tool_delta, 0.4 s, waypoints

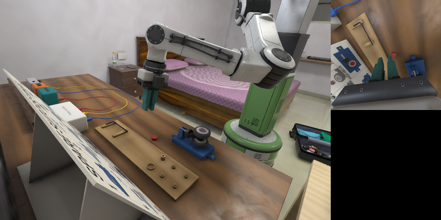R -43 250 533, -13 98 -12, 83 18 53, 14. Camera 370, 3 44 90, 100 -7 0

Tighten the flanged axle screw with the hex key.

R574448529513497482500
